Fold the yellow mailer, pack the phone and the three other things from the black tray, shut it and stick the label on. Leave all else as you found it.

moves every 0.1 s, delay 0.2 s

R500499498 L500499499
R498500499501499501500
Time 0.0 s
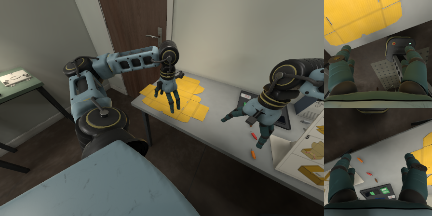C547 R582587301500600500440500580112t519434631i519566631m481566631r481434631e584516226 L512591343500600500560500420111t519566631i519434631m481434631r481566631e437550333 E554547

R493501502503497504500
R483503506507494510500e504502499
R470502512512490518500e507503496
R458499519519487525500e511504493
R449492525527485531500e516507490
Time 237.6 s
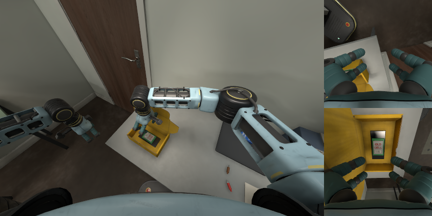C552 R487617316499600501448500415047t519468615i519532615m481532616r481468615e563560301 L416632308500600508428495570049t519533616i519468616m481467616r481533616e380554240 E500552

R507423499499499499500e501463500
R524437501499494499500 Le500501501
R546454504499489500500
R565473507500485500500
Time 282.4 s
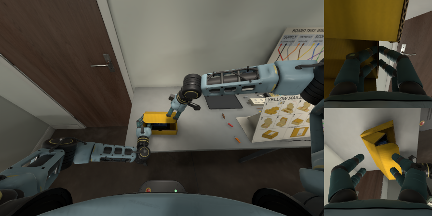C552 R517614334485597516476513404058t518463631i519537631m481537631r481463631e587535296 L480643336494514599400506493000t518507630i519494630m481494631r481506631e417598272 E500552

R476514502491489493500
R490521500
R497524500
R497524500e490511502
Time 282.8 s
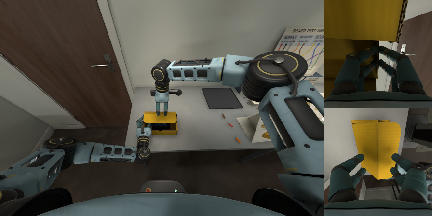C552 R505618336500600494500494400058t518463631i519537631m481537631r481463631e568542300 L480643336494514599400506494000t518507630i519494630m481493631r481506631e418598272 E500552

R496523499
R497515499
R499508499
hold
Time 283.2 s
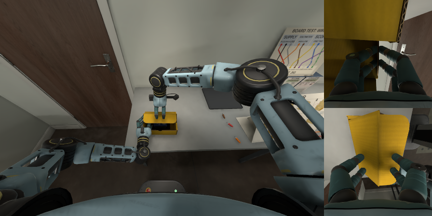C552 R504625336500600495500495400058t518463631i519537631m481537631r481463631e565546301 L480643336494514599400506494000t518507630i519494630m481494631r481506631e418598272 E500552

R501500499500500500500
hold
hold
hold
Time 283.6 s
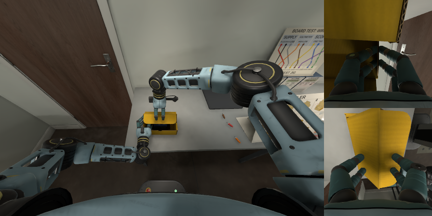C552 R503626336500600495500495400058t518463631i519537631m481538631r481463631e565546301 L480643336494514599400506494000t518507630i519494630m481494631r481506631e417598272 E500552

hold
hold
R500501500
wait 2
Rm500499500
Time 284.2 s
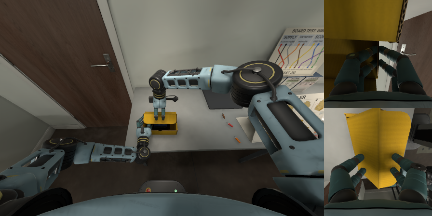C552 R503627336500600495500495400058t518463631i519537631m481538631r481463631e565546301 L480643336494514599400506494000t518507630i519494630m481494631r481506631e417598272 E500552

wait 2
L500499499t500491496i500514493m500517491r500483491
L500499498t500499500i500499500m500499500r500500501
Lt500502500i500498500m500498500r500502500
L501499495t500504500i500496500m500496500r500504500
Ri500500501 L502497484t500511500i500490500m500489499r500512499
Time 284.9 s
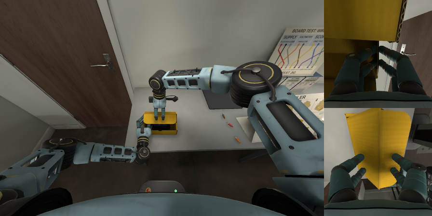C552 R503627336500600494500494400058t518463631i519537631m481538631r481463631e565546301 L480643336494514599400506493000t518508631i519492631m481491632r481508632e417598272 E500552

L501496473499502500500t500523499i500477500m500476498r500525498e493500496
Rm500498501 L492493468496508504500t500533498i500468500m500468499r500533499e477488494
Rm500499500 L481492472492516509500t500537498i500465500m500466499r500534499
L467491483487525515500t500523500i500475500m500476500r500524500
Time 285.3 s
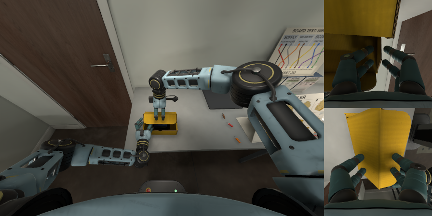C552 R503626336500600494500494400059t518463631i519538631m481537631r481463631e565546301 L480642329497515599400505496040t518530631i519474631m481472631r481528631e414597270 E500552

L458492494483532519500t500510501
L458493503480536521500t500500501
L464495508479538522500m500498500
L476497513479539522500
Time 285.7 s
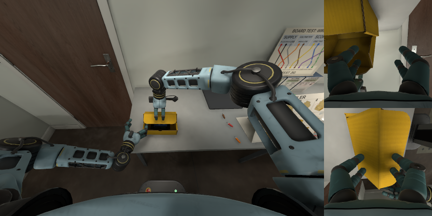C552 R504627336500600494500494400059t518463631i519538632m481537631r481463631e565546301 L469640325524535591405487529086t518552631i519450631m481449631r481551631e394578264 E500552

Ri500499499 L486498516480538520500
L495496515484531515500
L499495512489522510500
Rm500501500 L501497508492514507500
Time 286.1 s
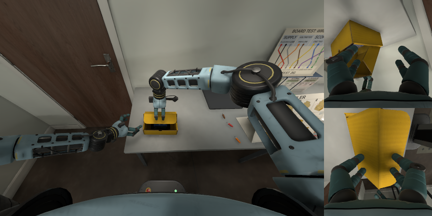C552 R504627336500600495500495400058t518463631i519537631m481537631r481463631e565546301 L463641329545562564431479569086t518551631i519449631m481448631r481552631e387561261 E500552

L501499507494511506500e511476523
Re499501500 L501500506494510506500e514475524
Ri500501500 L500500506494510506500e517475525
L500500506494510507500e517477523
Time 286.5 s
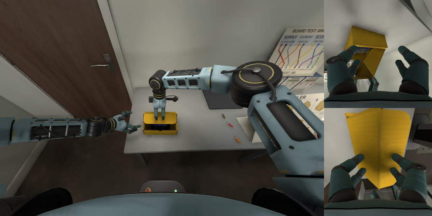C552 R504627336500600495500495400058t518463631i519537631m481537631r481463631e565546301 L463641332550571550446481582086t518551631i519449631m481448631r481552631e390552268 E500552

L500500506495510507500e515482519
R501501498 L501500506495510506500e515486516
R501502497 L501500506495510506500e513490515
R501504497 L503500506495510505500e511496513
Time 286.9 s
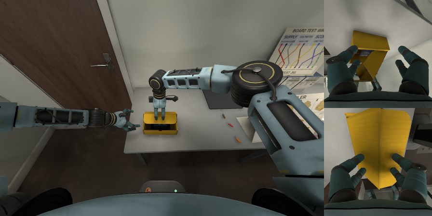C552 R503626336500600495500495400058t518463631i519537631m481538631r481463631e565546301 L462641333550577541455482588086t518551631i519449631m481448631r481552631e394545274 E500552

R501504497 L504499505495510505500
R501504497 L504500504495510505500
R501503497 L503500504495510505500
R501503497i500500501m500500501 L502500504495510506500e503513504
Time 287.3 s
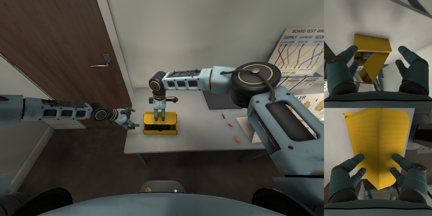C552 R503628336500600494500494400058t518463631i519537631m481538631r481463631e565547301 L463642336549582530467485593086t518551631i519449631m481448631r481552631e397546277 E500552

R502505496 L505503507492514509500e510519513
R502509495e499503500 L510508513488522514500e526526525
R501512494e499504500 L518514514487524514500e538529534
R501515493 L528521510490518509500e540526531
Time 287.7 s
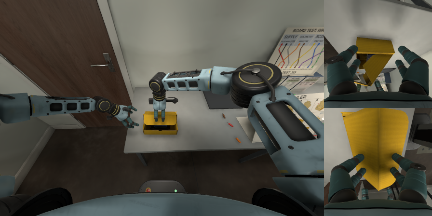C552 R504630335500600495500495400058t518463631i519538631m481538632r481463631e566547301 L464643339542590511489493599086t518551631i519449631m481448631r481552631e400551281 E500552

R501515492 L528522504
R501513491m500499500 L519518500499503502500
R501513491504500500500m500499499 L508514498
R501513491509500500500 L501512498
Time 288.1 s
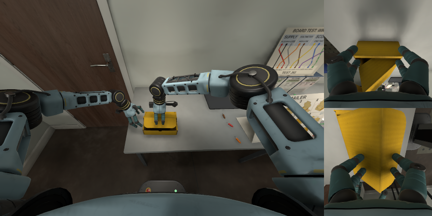C552 R503634332500600494500494400059t518463631i519538632m481538632r481463631e565549301 L471650340538593499501501600086t518551631i519449631m481448631r481552631e410559288 E500552

R501511492510500500500i500499499 L500510499
hold
hold
R500502500501500500500
